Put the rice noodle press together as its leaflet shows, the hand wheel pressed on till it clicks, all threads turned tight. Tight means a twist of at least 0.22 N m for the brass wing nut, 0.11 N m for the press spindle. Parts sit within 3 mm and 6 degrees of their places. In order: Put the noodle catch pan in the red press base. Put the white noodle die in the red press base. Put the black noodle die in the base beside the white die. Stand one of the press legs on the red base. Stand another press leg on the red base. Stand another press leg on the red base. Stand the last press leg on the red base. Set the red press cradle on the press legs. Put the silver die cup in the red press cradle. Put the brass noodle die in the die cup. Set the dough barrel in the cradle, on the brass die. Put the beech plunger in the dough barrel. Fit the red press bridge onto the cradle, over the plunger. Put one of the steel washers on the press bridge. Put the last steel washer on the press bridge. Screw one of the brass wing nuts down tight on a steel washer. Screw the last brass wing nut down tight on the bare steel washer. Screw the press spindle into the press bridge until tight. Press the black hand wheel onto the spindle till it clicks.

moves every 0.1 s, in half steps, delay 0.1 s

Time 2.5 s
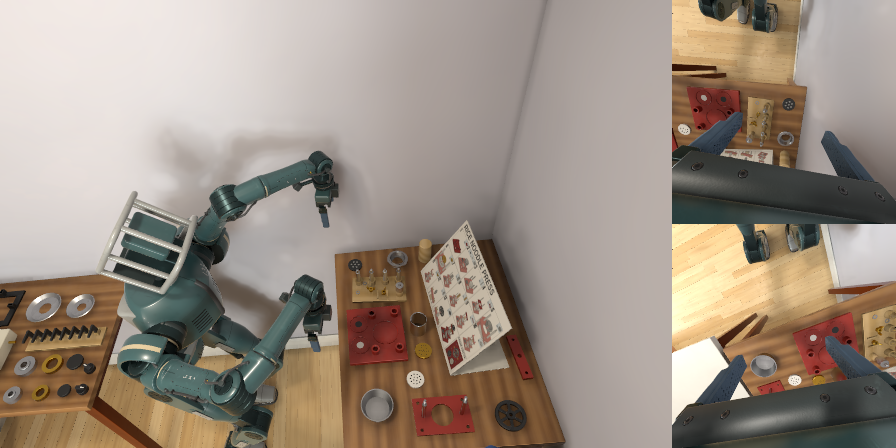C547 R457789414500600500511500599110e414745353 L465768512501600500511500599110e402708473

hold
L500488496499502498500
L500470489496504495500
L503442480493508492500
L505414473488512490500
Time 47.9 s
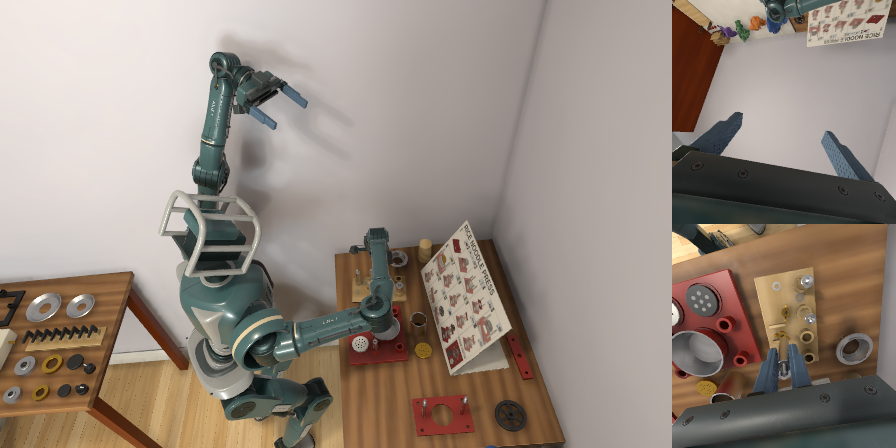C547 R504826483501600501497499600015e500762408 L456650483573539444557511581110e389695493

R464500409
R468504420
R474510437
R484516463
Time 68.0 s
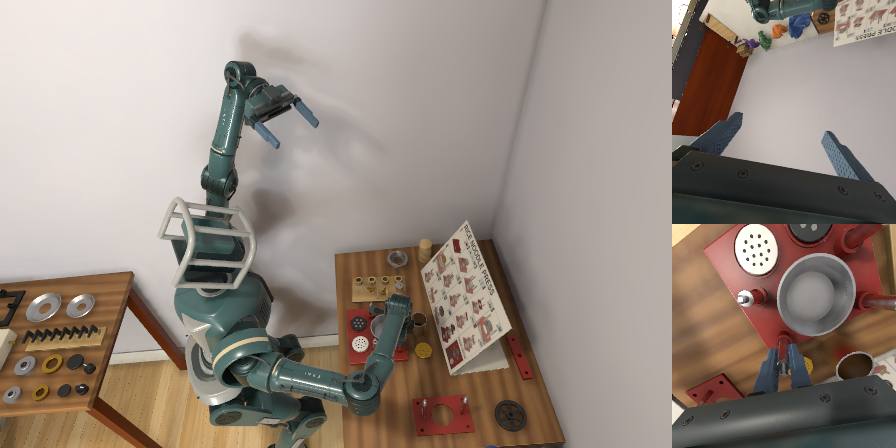C547 R516836426499600500523500597015e487766358 L461650462562539431571511570110e397696485

R500514500
hold
hold
hold
R499502498500500500511
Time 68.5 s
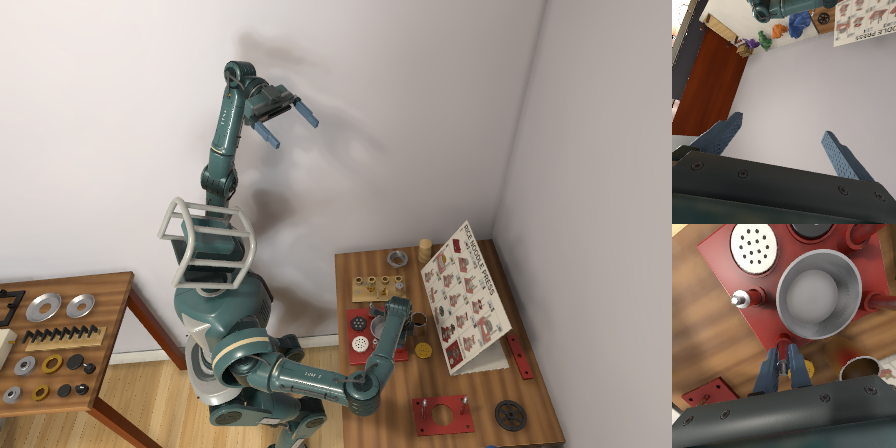C547 R516838426500600500523500597015e488768359 L461650462562539431571511570110e397696485

hold
hold
hold
R500488500
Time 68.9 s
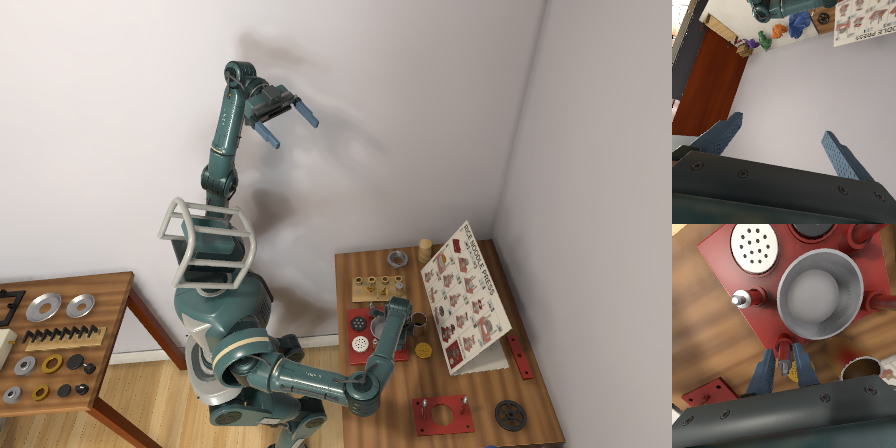C547 R516839426500600500523500597026e487768359 L461650462562539431571511570110e397696485

R500470500
R500448500
R501430497
R505434485500510500506
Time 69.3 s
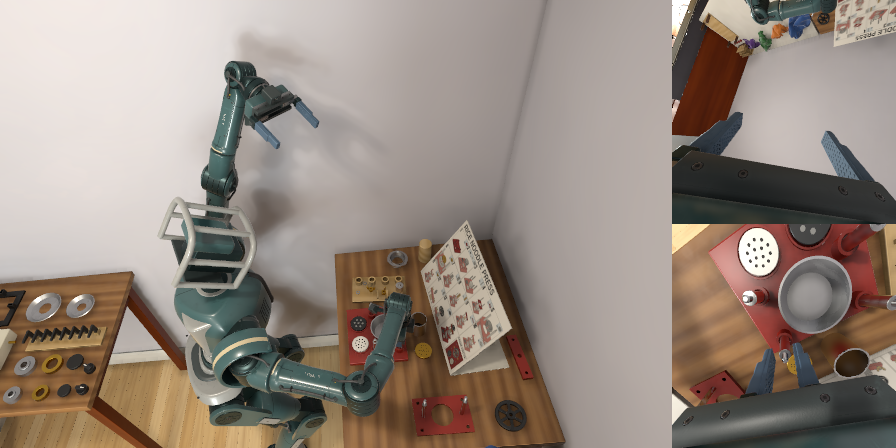C547 R516831426500600500523500597026e487766358 L461650462562539431571511570110e397696485

R507458467500524500500
R510478453500536500500
R512488446500538500500
R513490444500538500500e481488460
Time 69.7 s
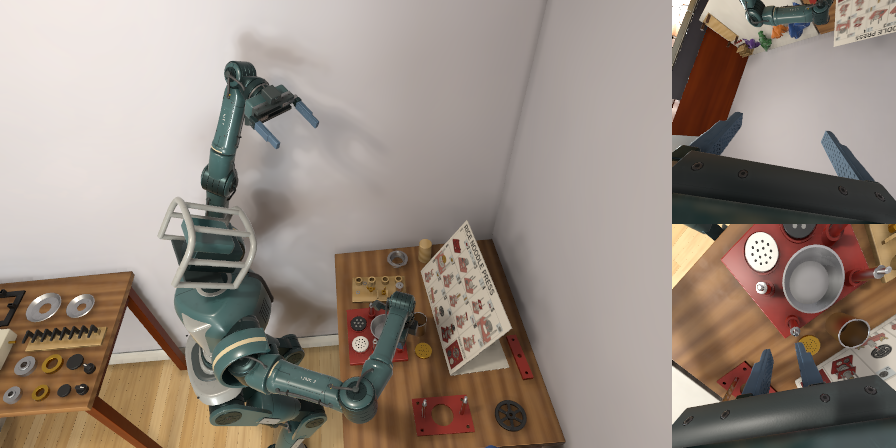C547 R518822419500600500541500591032e485762352 L461650462562539431571511570110e397696485

R515490443498540501500e482490464
R514488446500540500500
R514488446500538500500
R513488444500538500500
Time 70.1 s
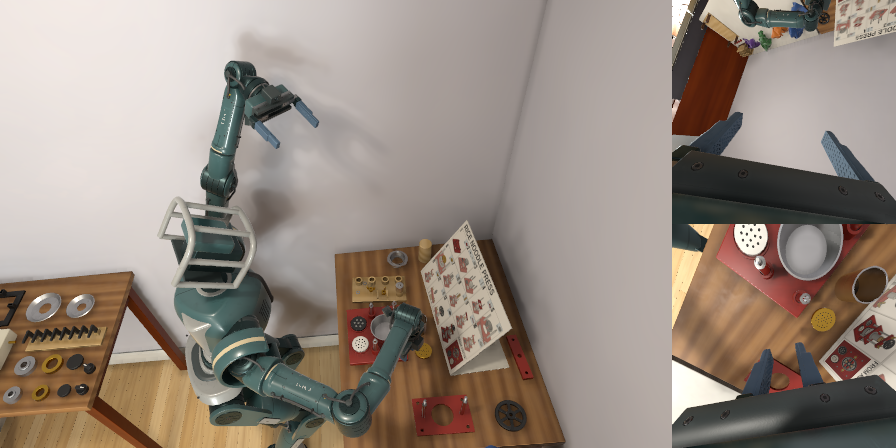C547 R521820407500600500565500576032e481761344 L461650463562539431571511570110e397695484

R513490444500538500500
R513490444500540500500
R513490444498540501500
R514488446498538501500
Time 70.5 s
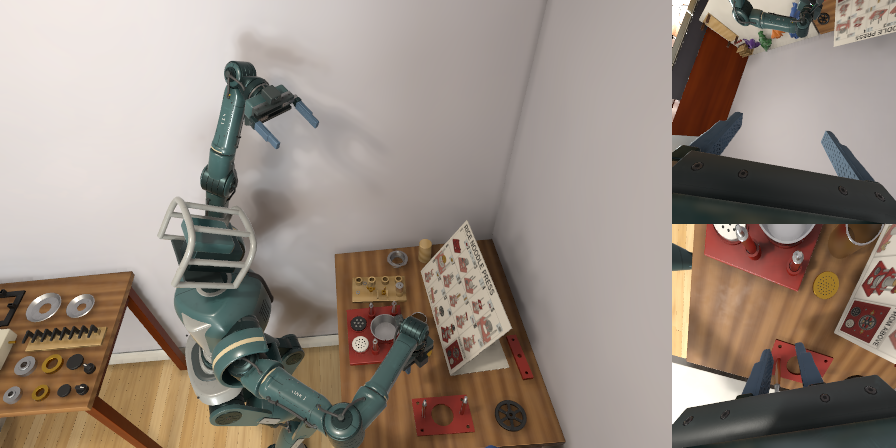C547 R524818395500600500584500554032e477761337 L461650462562539431571511570110e397695484

R514488446500538500500
R513488444500538500500
R513490444500538500500
R514492446500538500500
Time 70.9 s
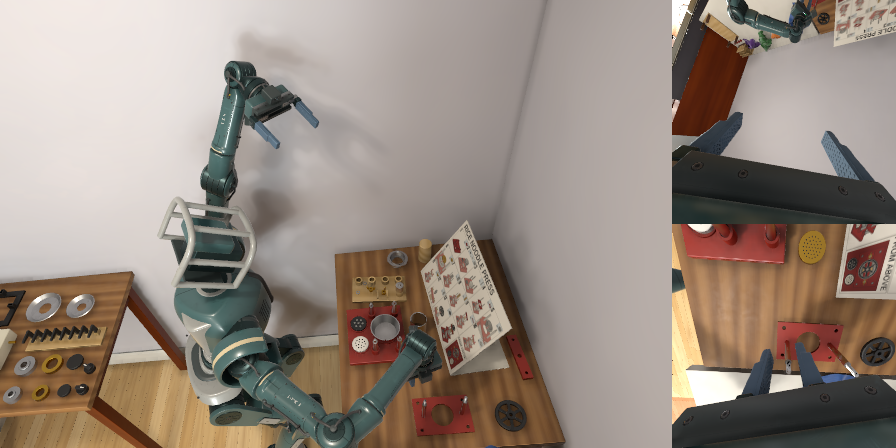C547 R526815383500600500596500529032e473761332 L461650462562539431571511570110e397695484

R513494448500540500500
R510500458500532500500
R505510474
R503514490500504500500
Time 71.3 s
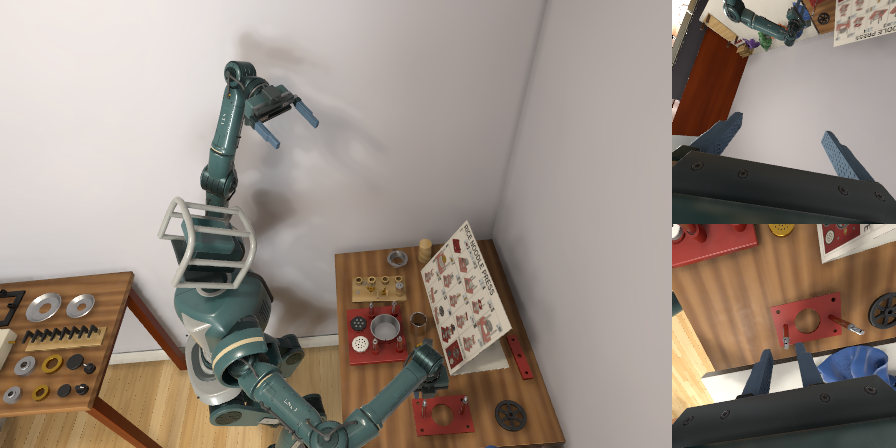C547 R529815373500600500600500504032e469762328 L461650462562539431571511570110e397695484

R501510497
hold
hold
hold
R501518502
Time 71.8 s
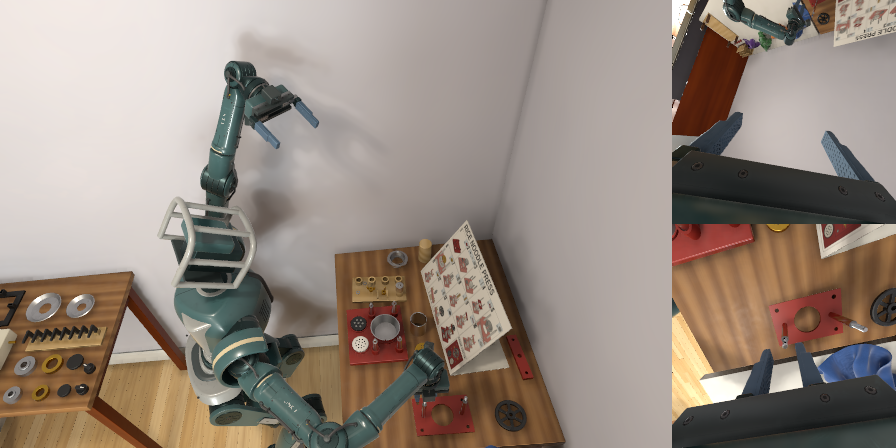C547 R529816372500600500600500504032e469763327 L461650462562539431571511570110e397695484

R503540501e501500502
R503564501e503508503
R502572499
R500564500
